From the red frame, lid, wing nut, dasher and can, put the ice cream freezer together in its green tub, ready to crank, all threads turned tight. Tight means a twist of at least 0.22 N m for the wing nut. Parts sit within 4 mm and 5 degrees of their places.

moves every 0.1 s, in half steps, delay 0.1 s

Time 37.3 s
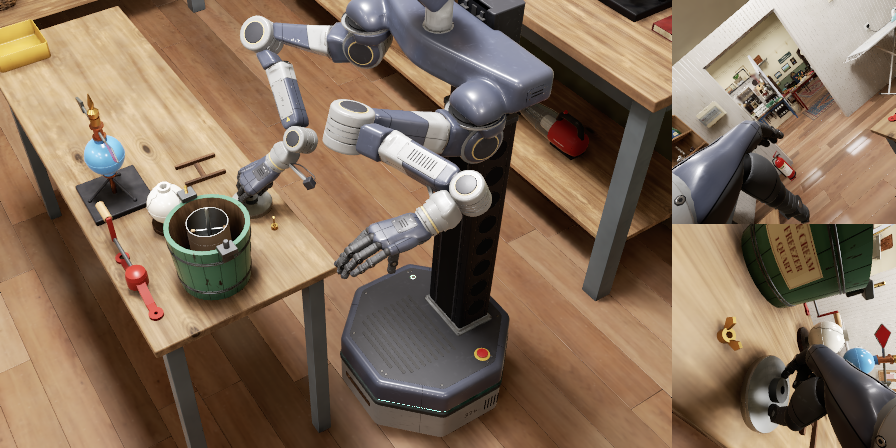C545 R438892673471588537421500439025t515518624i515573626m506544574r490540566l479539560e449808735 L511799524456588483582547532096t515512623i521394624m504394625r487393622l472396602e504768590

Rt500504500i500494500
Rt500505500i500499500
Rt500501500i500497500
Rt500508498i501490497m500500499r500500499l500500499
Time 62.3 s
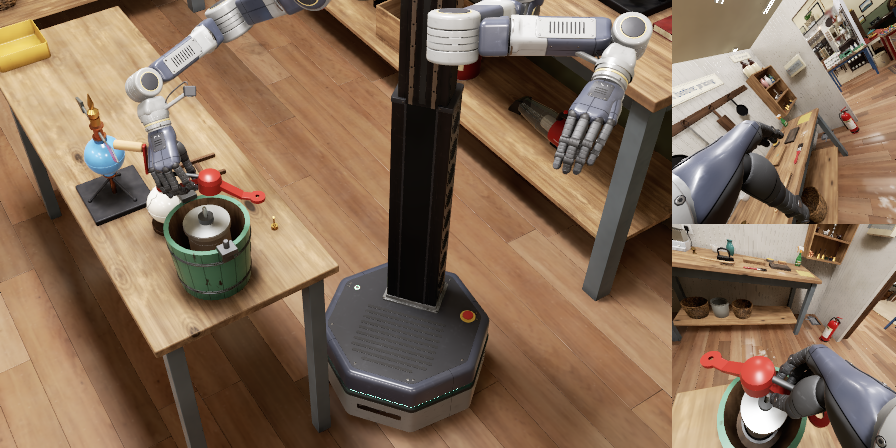C545 R416825614540591501501501400015t518532626i523564625m503562622r488565622l473583609e433776705 L597740531476588459544547577096t515512623i521394624m504394625r487393622l472396602e551708578

R542492499501462498500e479490472
R538494499501464498500e480490467
R534496497501464498500e479490465
R528494495501462498500e477488459
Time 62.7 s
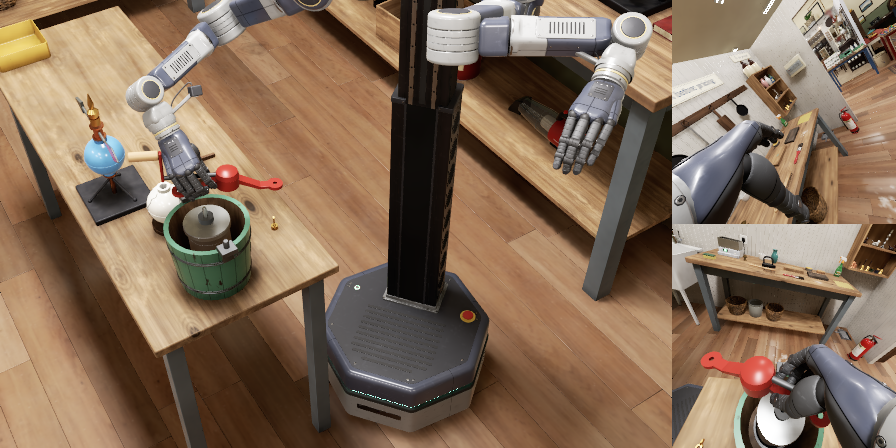C545 R425824614539591513529501404015t518532626i523564625m503562622r488565622l473583609e429774700 L597740531476588459544547577096t515512623i521394624m504394625r487393622l472396602e551708578

R525494496501462498500e478488455
R522494494501462498500e479488453
R520496493501462498500e481488450
R517496494501464498500e482486448
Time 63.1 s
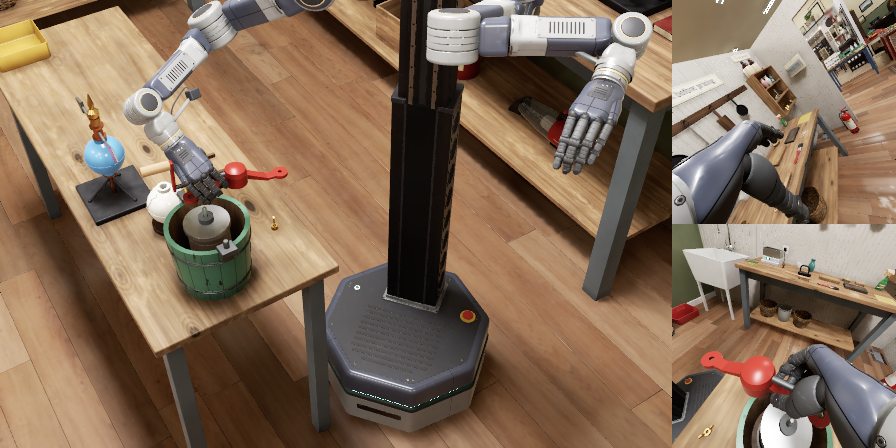C545 R430825613535590525556501417015t518532626i523564625m503562622r488565622l473583609e425772691 L597740531476588459544547577096t515512623i521394624m504394625r487393622l472396602e551709578

R515496495502464501500e483484446
R510498494502462501500e486484444
R508498493500462500500e488484440
R507496492501462498500e491484439
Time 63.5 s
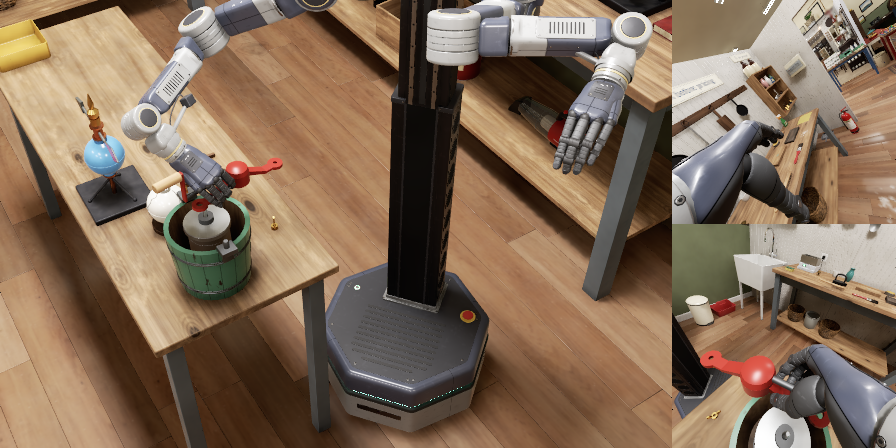C545 R432825612526590534577502436015t518532626i523564625m503562622r488565622l473583609e422769680 L597740531476588459544547577096t515512623i521394624m504394625r487393622l472396602e551708578

R505498491503462499500e494484439
R501498491502464501500e497484438
R501496491502464501500e500484440
R500498493502462501500e503484439
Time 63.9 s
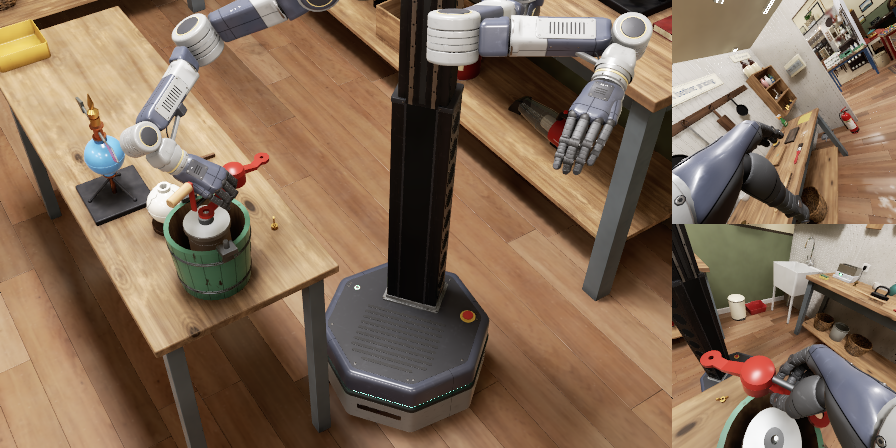C545 R432826610516590541592502460015t518532626i523564625m503562622r488565622l473583609e420766667 L597740531476588459544547577096t515512623i521394624m504394625r487393622l472396602e551708578

R498498492502462501500
R496498491502462501500
R498498492502462501500
R497498494502462501500
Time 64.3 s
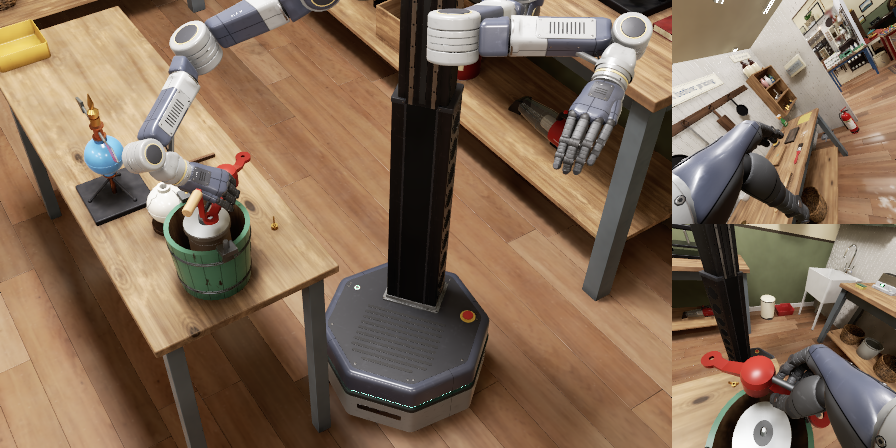C545 R430827608503589545599502488015t518532626i523564625m503562622r488565622l473583609e421763655 L597740531476588459544547577096t515512623i521394624m504394625r487393622l472396602e551708578

R497498494502462501500
R497498494502464501500e515484451
R497498494502464501500
R497498494502462501500
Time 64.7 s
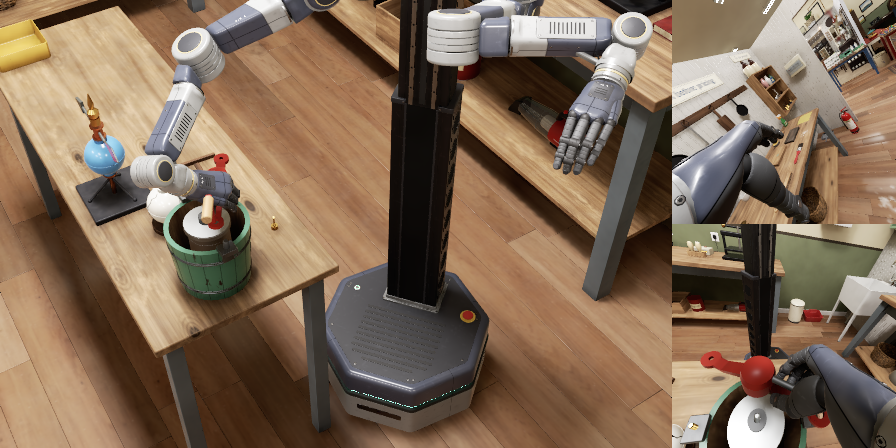C545 R428828606490589545599502517015t518532626i523564625m503562622r488565622l473583609e424761645 L597740531476588459544547577096t515512623i521394624m504394625r487393622l472396602e551708578

R497500494501462503500
R497502494501462503500
R497504494502464501500
R498508496500470500500
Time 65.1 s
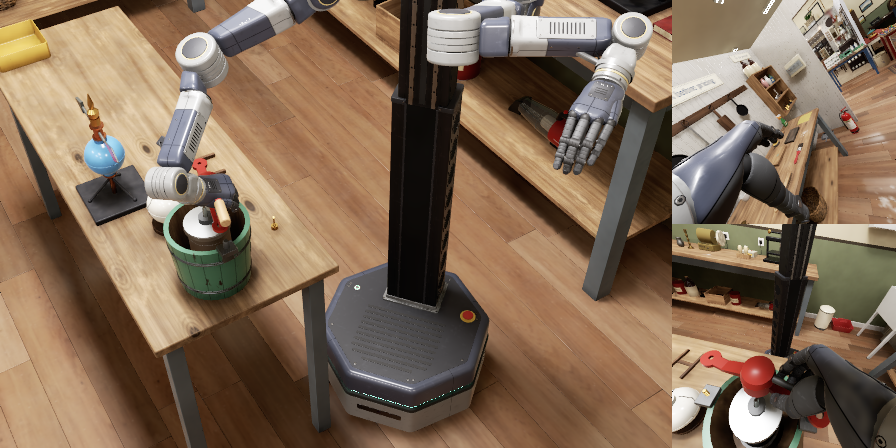C545 R426829604477588541589503545015t518532626i523564625m503562622r488565622l473583609e427760638 L597740531476588459544547577096t515512623i521394624m504394625r487393622l472396602e551708578

R499512497500476500500
R500508500
hold
R503494502499500502500
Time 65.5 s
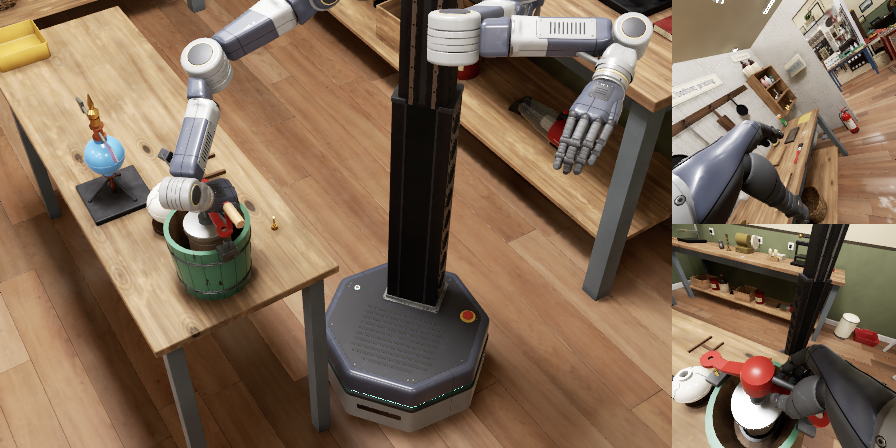C545 R425832602470588537580503560015t518532626i523564625m503562622r488565622l473583609e430760634 L597740530476588459544547577096t515512623i521394624m504394625r487393622l472396602e551708578

hold
hold
hold
hold
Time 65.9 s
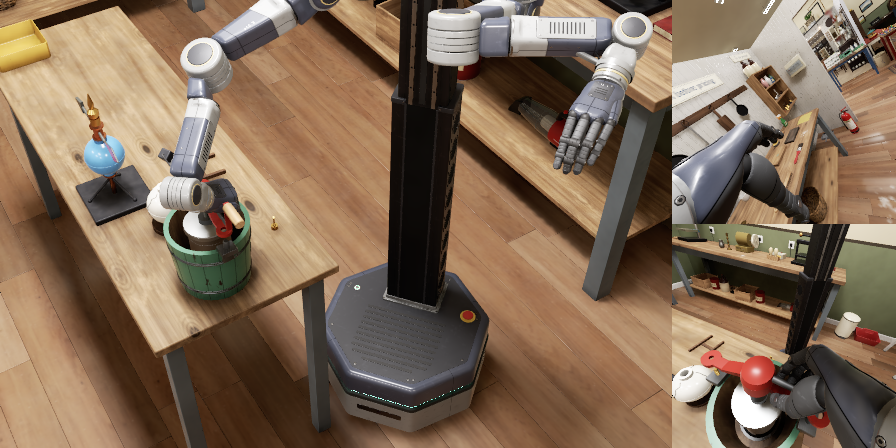C545 R425833602469588536580503560015t518532626i523564625m503562622r488565622l473583609e430760635 L597740531476588459544547577096t515512623i521394624m504394625r487393622l472396602e551708578

hold
hold
hold
hold
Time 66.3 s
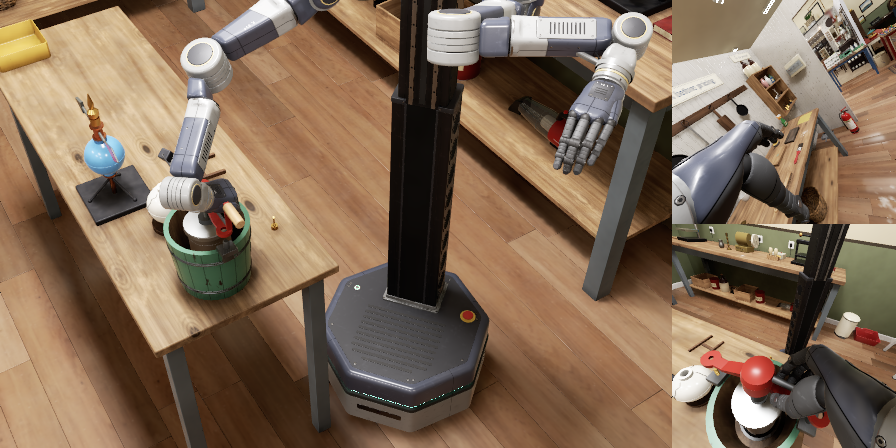C545 R425832602469588536580503560015t518532626i523564625m503562622r488565622l473583609e430760635 L597740530476588459544547577096t515512623i521394624m504394625r487393622l472396602e551708578

hold
hold
R502508504500498500500e508502491
R500522504499496497500e512506486
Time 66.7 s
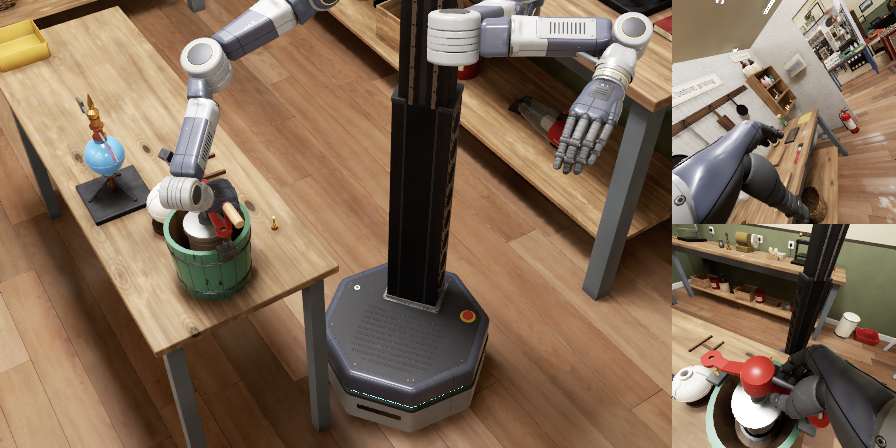C545 R425832602469588536580503560015t518532626i523564625m503562622r488565622l473583609e430760635 L597740531476588459544547577096t515512623i521394624m504394625r487393622l472396602e551708578

R500524504e515510486
R501520503e514510487
R503516502e514510487
R503514502e514508487
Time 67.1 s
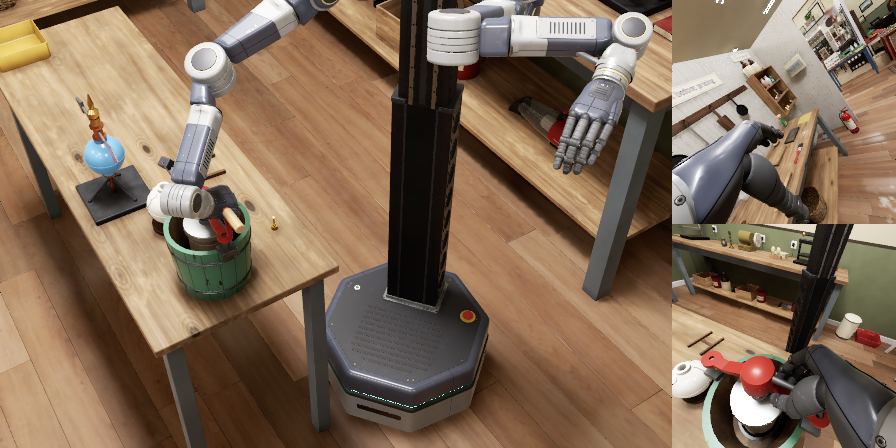C545 R424839603470589535579502561015t518532626i523564625m503562622r488565622l473583609e432763633 L597740530476588459544547577096t515512623i521394624m504394625r487393622l472396602e551708578

R503512502e514508487
R505512503e514508487
R503512502e514508487
R503512502e514508487
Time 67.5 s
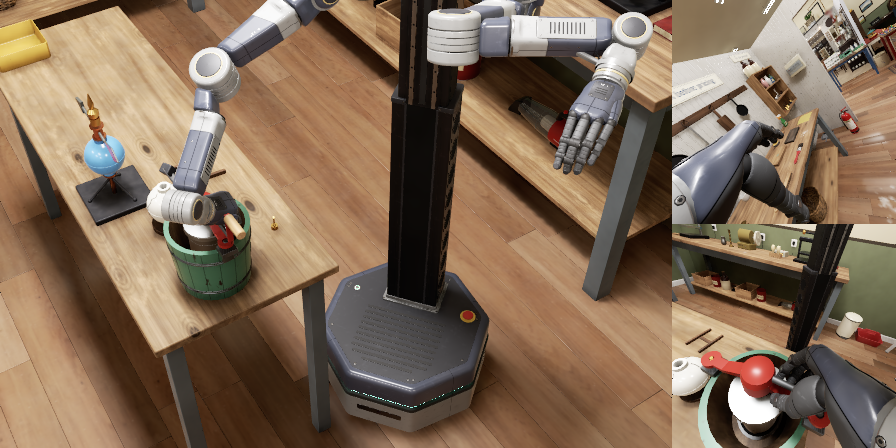C545 R425843603470589535579502561015t518532626i523564625m503562622r488565622l473583609e434764631 L597740531476588459544547577096t515512623i521394624m504394625r487393622l472396602e551708578

Re510504490
R502496504
hold
hold
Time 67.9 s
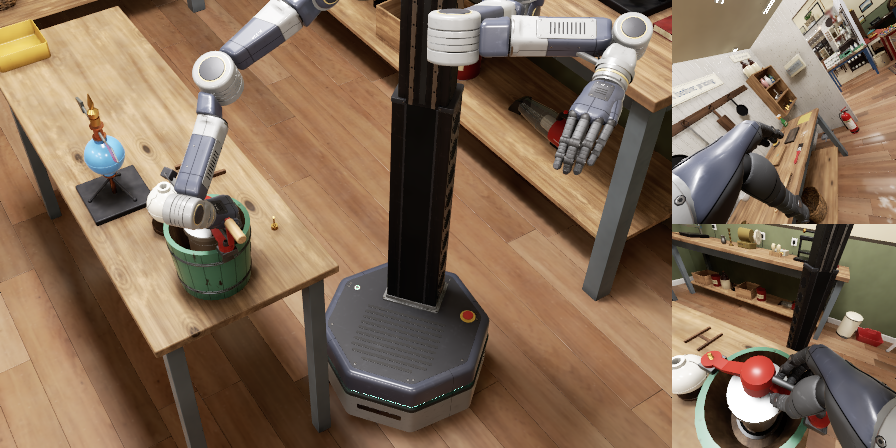C545 R424845603470589535579502561015t518532626i523564625m503562622r488565622l473583609e435765631 L597740530476588459544547577096t515512623i521394624m504394625r487393622l472396602e551708578

R503494502
hold
hold
R502498504t502528490i498487496m501489495
Rt501510498i500496499m500496499
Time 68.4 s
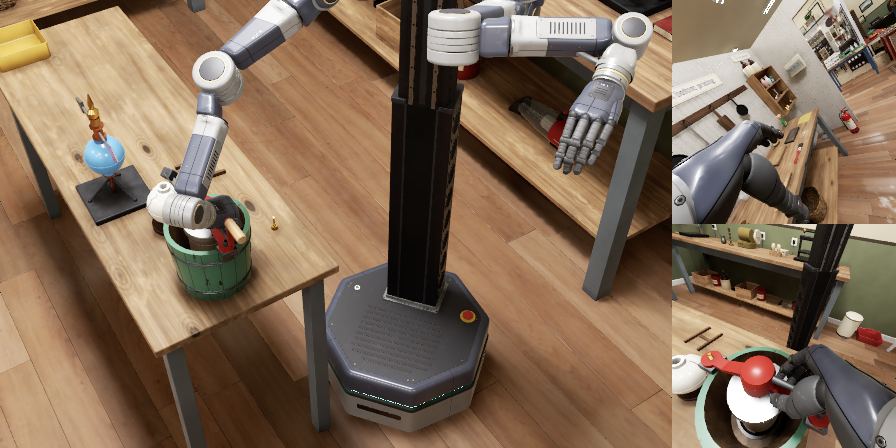C545 R424845603470589535579502561015t518532626i523564625m503562622r488565622l473583609e436766630 L597740531476588459544547577096t515512623i521394624m504394625r487393622l472396602e551708578

Rt500499500i500501500m500501500r500501500l500501500
Rt500498500i500502500m500502500r500503500l500503500
Rt500498499i500503500m500503500r500504500l500503500
Rt500497499i501504500m500504500r500505500l500504500
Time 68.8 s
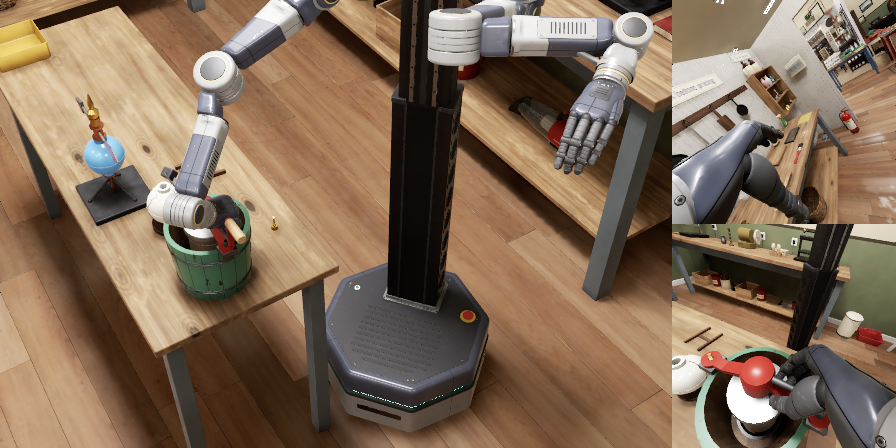C545 R425845603470589535579503561020t518529626i523566625m503564623r488567622l472585609e436766630 L597740531476588459544547577096t515512623i521394624m504394625r487393622l472396602e551708578

Rt499486498i500512500m500513501r500511500l500507498
R503498502t498484499i499514500m500516502r500512500l500509497
Rt498488499i498509500m500512502r500507500
Rt498495500i498503500m501503501l500502500
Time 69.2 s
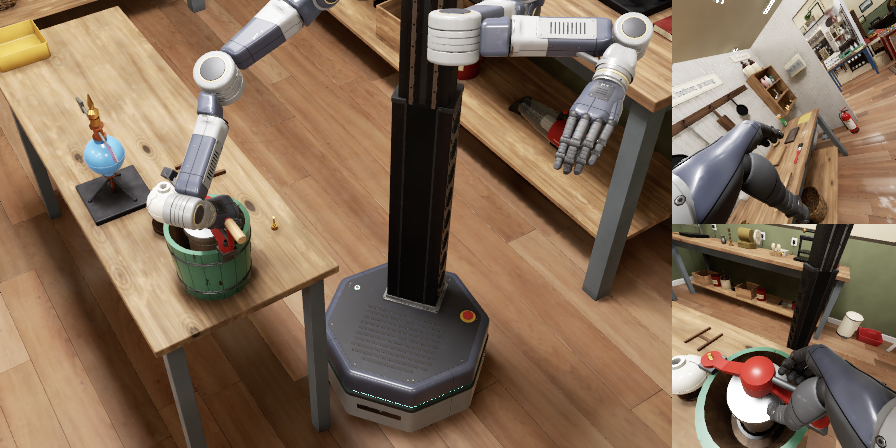C545 R425845603470589535579503561047t517516625i523578625m503578624r488579622l472594607e436766630 L597740531476588459544547577096t515512623i521394624m504394625r487393622l472396602e551708578

Rt499499500
Rl500496502
R501494503t500501500l500496502
R501480503l500495501
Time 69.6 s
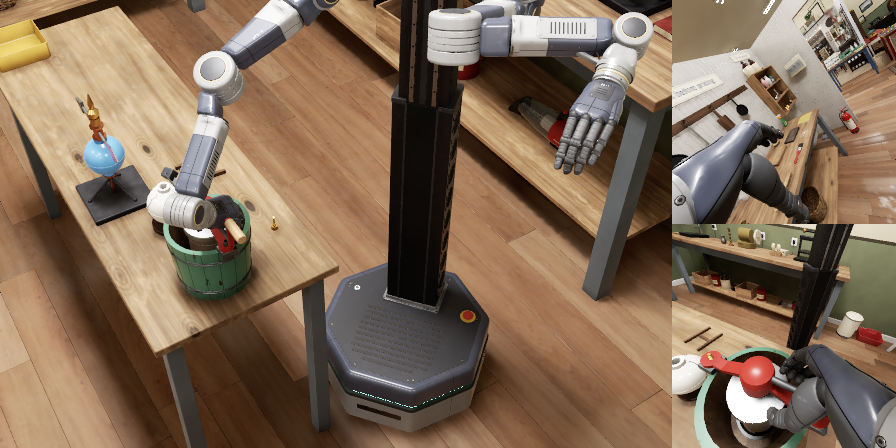C545 R425845603470589535579503561050t515514624i521579625m504579625r488580622l472592608e436766630 L597740531476588459544547577096t515512623i521394624m504394625r487393622l472396602e551708578

R501462503l500495501
R501444503l500495500
R502432504l500493500
R502438504m500501500e478468510
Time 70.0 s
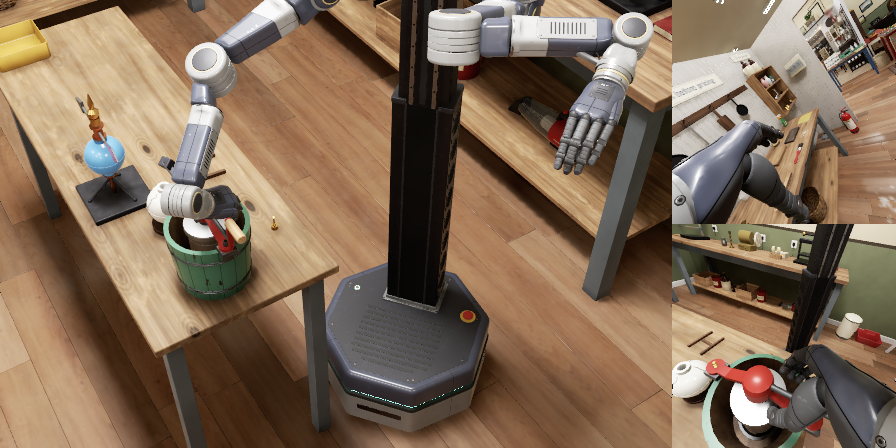C545 R425836603470589535579503561050t515514625i521579625m504579625r488580622l473582611e432762633 L597740531476588459544547577096t515512623i521394624m504394625r487393622l472396602e551708578

R501452503l500497499
R501474503l499504498
R502490501
hold
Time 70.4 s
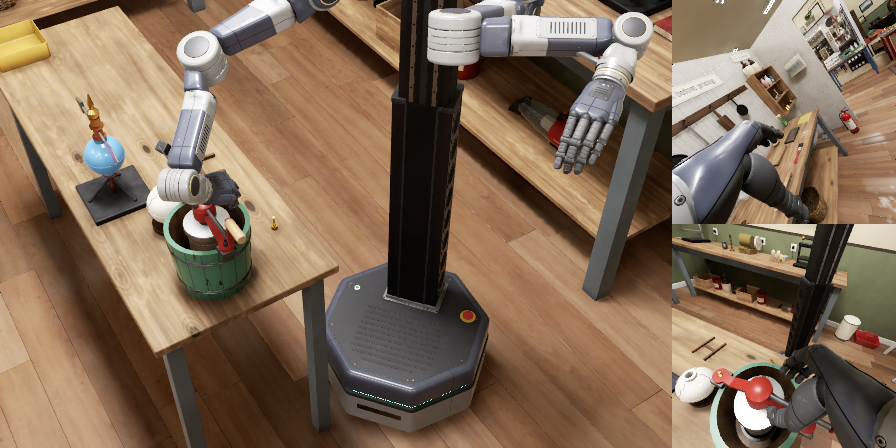C545 R425828603470589535579503561050t515514625i521579625m504580625r488580622l473580610e428757636 L597740531476588459544547577096t515512623i521394624m504394625r487393622l472396602e551708578

Rl500501500
R502500504
hold
R519496511e495494504
R548490525498500499500e482482519
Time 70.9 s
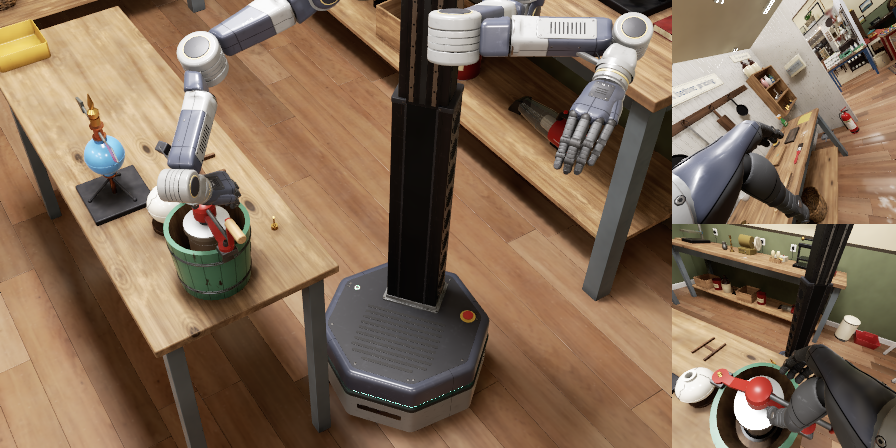C545 R425828603470589535579503561050t515514625i521579625m504580625r488580622l472582609e428757636 L597740531476588459544547577096t515512623i521394624m504394625r487393622l472396602e551708578

R575486539e475470527
R591488546e479466520
R594484550e484474516
R586472550e485484521
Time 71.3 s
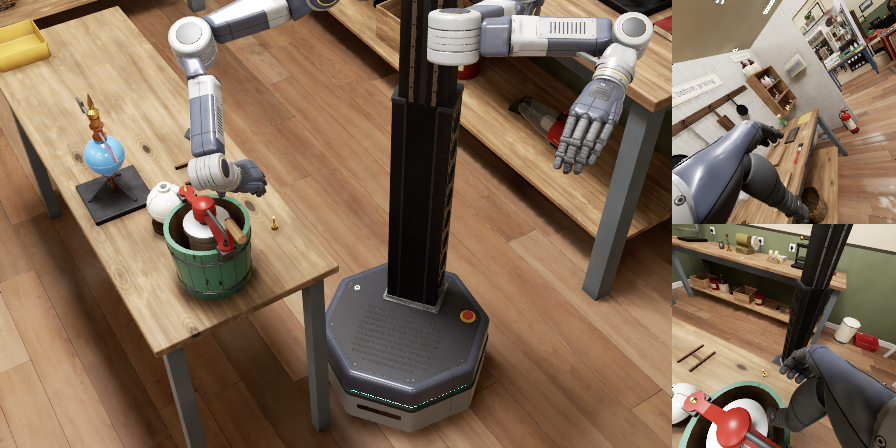C545 R442825611470589535579503561050t515514625i521579625m504580625r488580622l472582609e423751641 L597740531476588459544547577096t515512623i521394624m504394625r487393622l472396602e551708578

R568458546e486478520
R544450539e488454509
R523458527
R508478514
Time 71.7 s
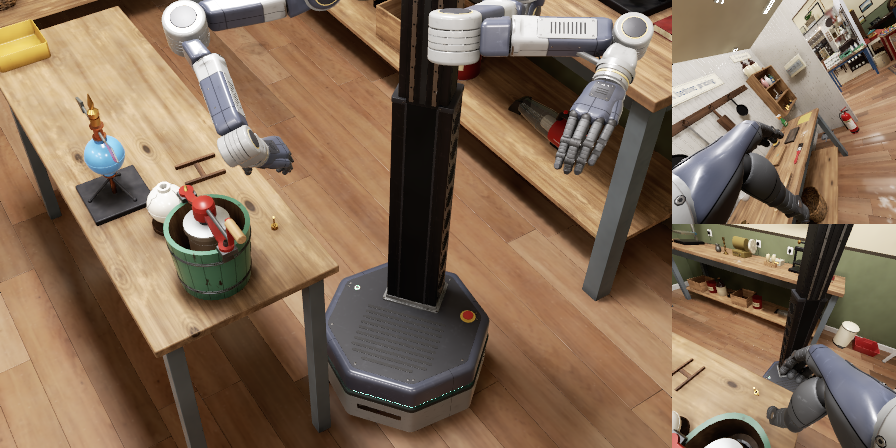C545 R454816620470589535579503561050t515514625i521579625m504580625r488580622l472582609e419744645 L597740531476588459544547577096t515512623i521394624m504394625r487393622l472396602e551708578

R502494504
hold
hold
hold
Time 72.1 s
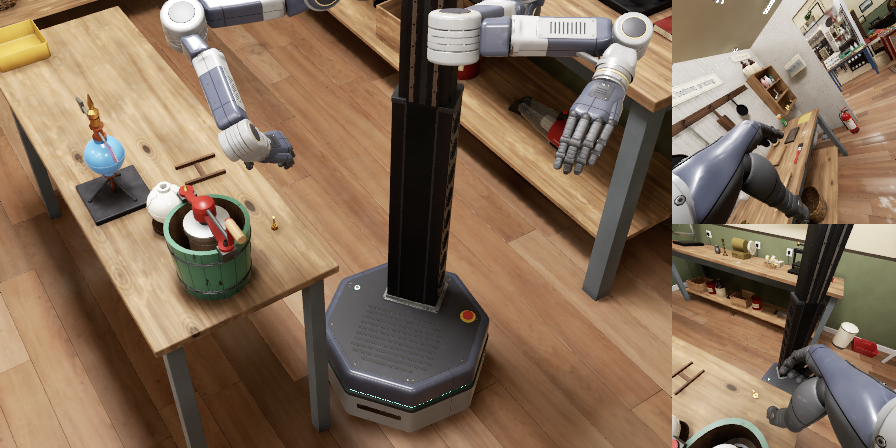C545 R455815621470589535579502561050t515514625i521579625m504580625r488580622l472582609e419743646 L597740531476588459544547577096t515512623i521394624m504394625r487393622l472396602e551709578

R501500503
hold
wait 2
B496498496
R502500501 B485492485
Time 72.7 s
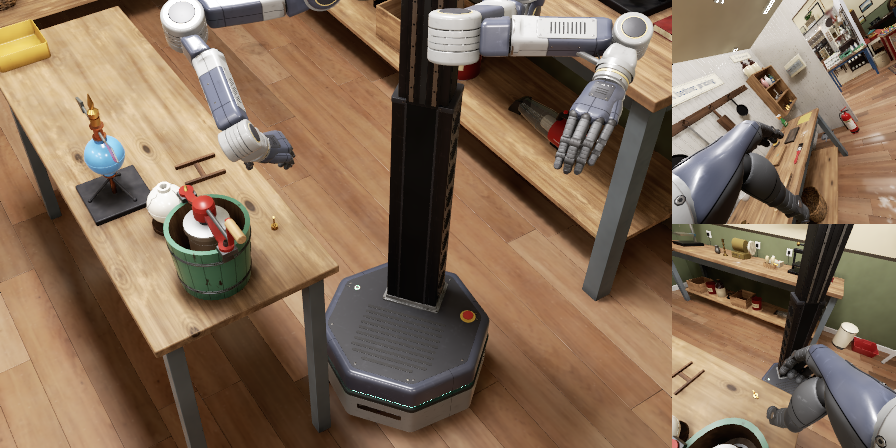C545 R455815621470589535579502561050t515514625i521579625m504580625r488580622l472582609e419743646 L597740531476588459544547577096t515512623i521394624m504394625r487393622l472396602e551708578

B471485472
B461480462
B457478459
B461480463
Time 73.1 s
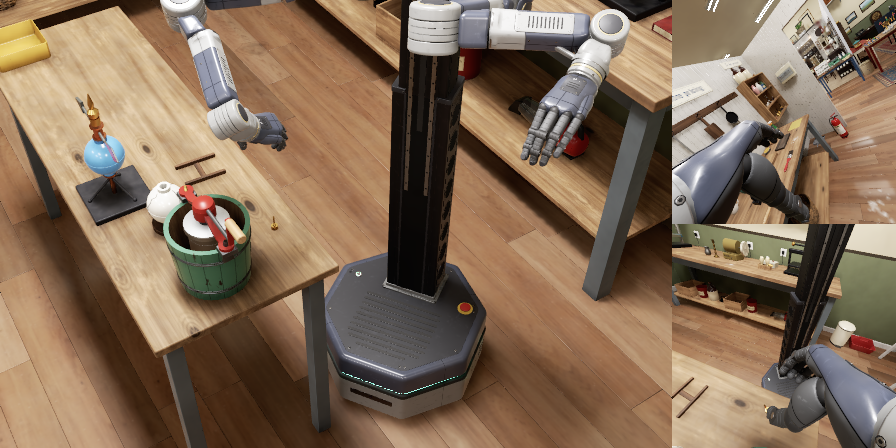C545 R449815643474589538585502553050t515514625i521579625m504580625r488580622l472582609e415743668 L583740540472588462551547572096t515512623i521394624m504394625r487393622l472396602e542708590

B472485473
B488494488
hold
hold
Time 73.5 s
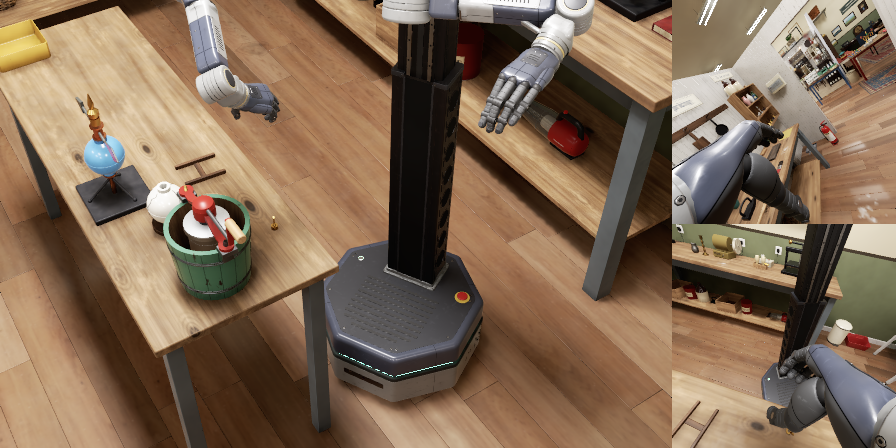C545 R445815665477589538588503548050t515514625i521579625m504580625r488580622l472582609e414743692 L571738554470588463555548568096t515512623i521394624m504394625r487393622l472396602e533709604

hold
hold
hold
hold
